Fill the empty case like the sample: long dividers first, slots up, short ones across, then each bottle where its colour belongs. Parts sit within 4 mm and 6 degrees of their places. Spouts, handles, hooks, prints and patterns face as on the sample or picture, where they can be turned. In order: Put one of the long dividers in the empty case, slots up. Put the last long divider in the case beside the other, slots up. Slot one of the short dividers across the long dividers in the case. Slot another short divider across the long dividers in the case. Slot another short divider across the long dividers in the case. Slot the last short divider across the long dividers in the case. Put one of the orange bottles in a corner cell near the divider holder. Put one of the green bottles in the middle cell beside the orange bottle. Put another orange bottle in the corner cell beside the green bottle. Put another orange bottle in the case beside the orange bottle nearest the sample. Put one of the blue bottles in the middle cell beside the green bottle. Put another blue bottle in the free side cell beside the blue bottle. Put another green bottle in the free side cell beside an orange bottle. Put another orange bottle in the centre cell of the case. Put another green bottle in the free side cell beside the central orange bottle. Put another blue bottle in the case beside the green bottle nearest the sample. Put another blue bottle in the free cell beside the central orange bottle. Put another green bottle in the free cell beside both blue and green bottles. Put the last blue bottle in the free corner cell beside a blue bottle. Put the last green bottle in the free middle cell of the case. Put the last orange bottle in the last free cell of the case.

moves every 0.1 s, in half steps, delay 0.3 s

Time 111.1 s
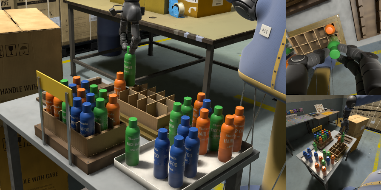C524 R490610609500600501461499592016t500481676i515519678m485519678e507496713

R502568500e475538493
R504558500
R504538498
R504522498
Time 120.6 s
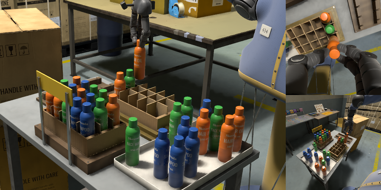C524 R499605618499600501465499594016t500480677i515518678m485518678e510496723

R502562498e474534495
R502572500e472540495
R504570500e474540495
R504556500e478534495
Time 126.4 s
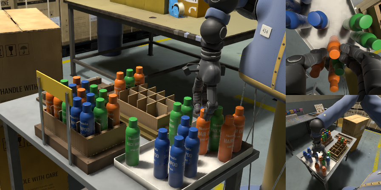C524 R554635531501600500482501598028t500474677i515525679m485525678e511506622

Rt500500499i500499500m500499500
Rt500504498i500497499m500498499
Rt500508497i500494498m500495498
Rt500511496i500492497m500493497
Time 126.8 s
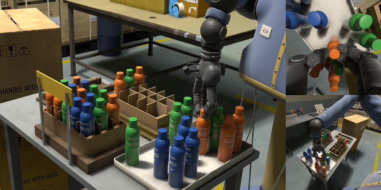C524 R554635531501600500482501598018t500479677i515519679m485519678e511506622

hold
R504482498i500492497m500493498
R504452500500502500500
R502418500500508500500t500509497e517454524
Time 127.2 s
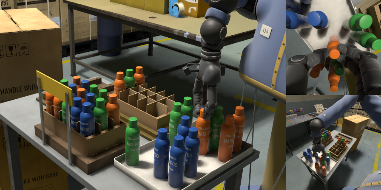C524 R554635531501600500482501598016t500480676i515519678m485519678e511506622

R502398500500518500500
R502386498502524500500
R500386500502526500500
R489392509502530500500
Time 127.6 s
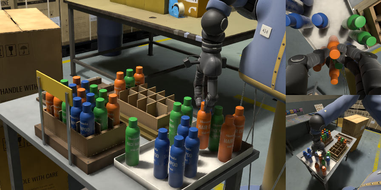C524 R555627531501600499484501599015t500481676i515518678m485519678e513500625

R473402527502532500500e512458556
R455420545500534500500e504462571
R437444561502534500500e508456584
R427468570502530500500e500468585
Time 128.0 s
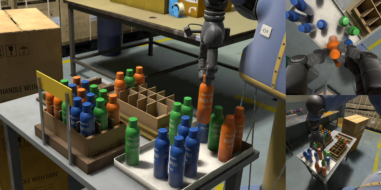C524 R553603532501600500504500600015t500480676i515518678m485519678e517489633

R423486574502528500500e486490585
R423496576502526500500e474508584
R423500576502526500500e473514579
R423498576502526500500e481508578
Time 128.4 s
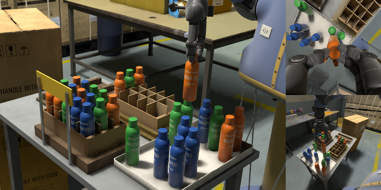C524 R541591544501600500527500596015t500480676i515518678m485519678e518481650

R423496576502526500500e503486575
R425498576502526502500e508486571
R427498574502526502500e498502568
R425504572502526502500e488518567
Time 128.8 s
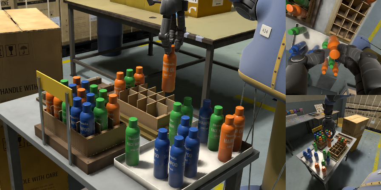C524 R523591560502600500545499589015t500480676i515518678m485519678e513483668

R425508570502526500500e485520561
R430516568502526500500e483524556
R434524565502528502500e482528552
R448532552502526502500e481532540
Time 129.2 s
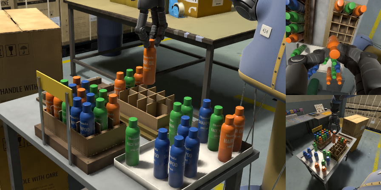C524 R506591576502600500562499579015t500480676i515518678m485519678e513482684

R466538534502522502500
R484532516502514502500
R497516506
hold
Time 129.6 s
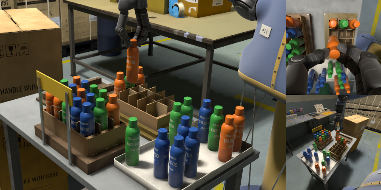C524 R492597589502600500576498565015t500480676i515518678m485519678e510488695

hold
hold
hold
R502516500500504500500
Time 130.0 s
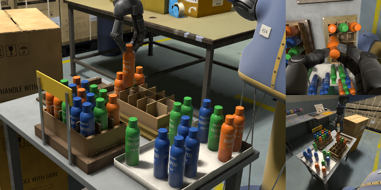C524 R489602592502600501580498560015t500480676i515518678m485519678e508491696

R502532500500506498500
R502538500
R504534500
R504540500e486520498
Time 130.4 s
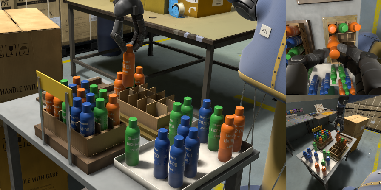C524 R489603592502600501580498560015t500480676i515518678m485519678e507491696

R504548498
R504562498
R504572498
R502568498e475540493
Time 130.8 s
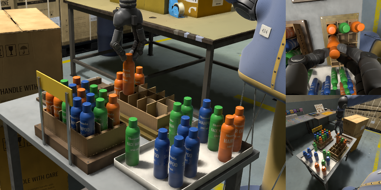C524 R489612592503600501581497558015t500480676i515518678m485519678e504496696

R502558498e481530494
R504538500
R504522498
R504508498
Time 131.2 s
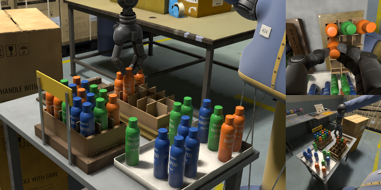C524 R489626592503600501581497558015t500480676i515518678m485519678e499503693

hold
hold
hold
Rt500504499i500496499m500496499
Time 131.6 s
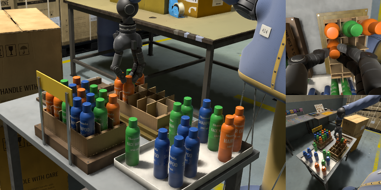C524 R489633592503600501581497558015t500481676i515518678m485519678e497506692

Rt500499500i500499500m500499500
R502496500t500498500i500502500m500502500
Rt500498500i500503500m500503500
R502494500t500497500i500504500m500504500
R504490498t500495500i500506500m500506500
R504470498498500504500
R507454493498502504500i500503500m500503500
R522458462498512504500
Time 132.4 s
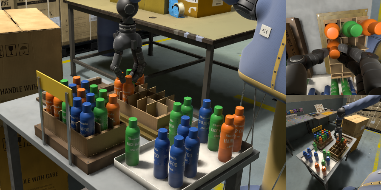C524 R489632592503600501581497558021t500478676i515521678m485521678e497506692

R541476426500522502500e499488436
R553492405502526500500e496494409
R556494402500526500500e499500407
R555496404500526500500e498506411
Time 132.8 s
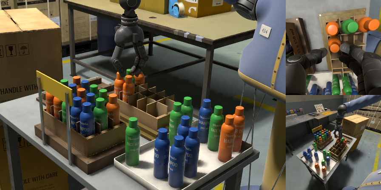C524 R491625589501600499583500555030t500473676i515526678m485526678e499503692

R553496405498526500500e500508411
R555496404498528500500e503510408
R555496404498528500500e507512408
R555498404500526500500
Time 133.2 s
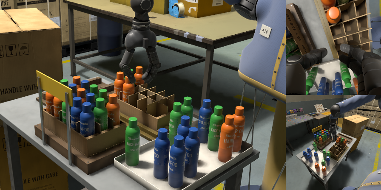C524 R502624569500600500592500539030t500473676i515526678m485526678e499501673

R555498404500526500500
R555498404498526500500
R553498407498526502500e520514412
R553498407498526502500e527512408
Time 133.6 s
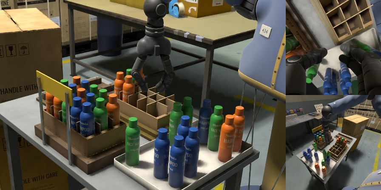C524 R513624549501600500598499519030t500473676i515526678m485526678e502503652

R553498407500524500500e527516408
R553500407498524500500e526522412
R553500409498526500500e530522415
R550502413498526500500
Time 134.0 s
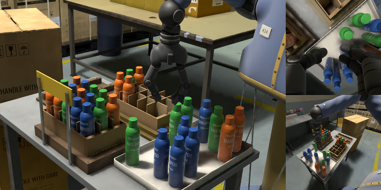C524 R524624529500600500600500500030t500473676i515526678m485526678e507505633

R548500417500524500500
R540504430500520502500
R532506447498516502500
R517504472
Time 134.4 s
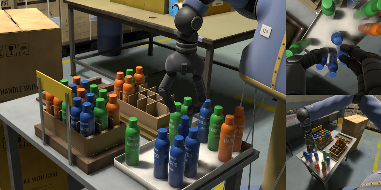C524 R535624510501600500598499481030t500473676i515526678m485526678e514509614

hold
hold
R502496502500500500500
hold
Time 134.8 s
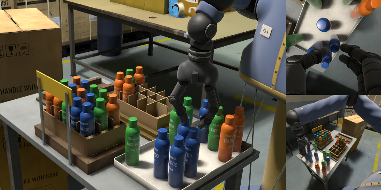C524 R542626499501600500595499470030t500473676i515526678m485526678e519513603

R504502500
R502520500
R502536500e493524491
R502542500e493524491
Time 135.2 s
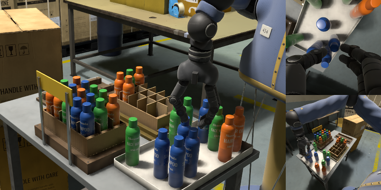C524 R541626499501600500595499470030t500473676i515526678m485526678e519513603

R502538500
R502522500
hold
hold
